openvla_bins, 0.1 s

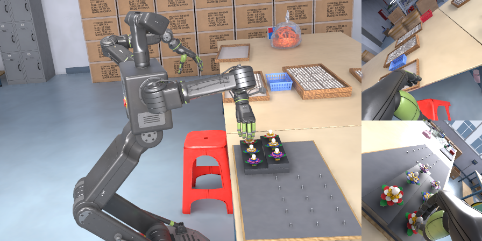R 298 65 1861, 9 93 36, 10 35 -93, 9, tips 15 34 124, 22 57 125, 4 58 125, -12 52 122, -28 54 109. L 51 -264 2285, 9 93 35, -97 16 -17, 96, tips 15 12 123, 21 -106 124, 4 -106 125, -13 -107 122, -28 -104 102. Base. Camera 815, -9 -93 -35

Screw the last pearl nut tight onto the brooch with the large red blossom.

128 128 128 132 167 143 0 128 128 128 128 128 128 128 127 128 128 128 128 128 128 128 128 128 128 128 128 128 255 128 128 128 128 128 128 128 128 128 128 128 128 128 128 128 128 128 128
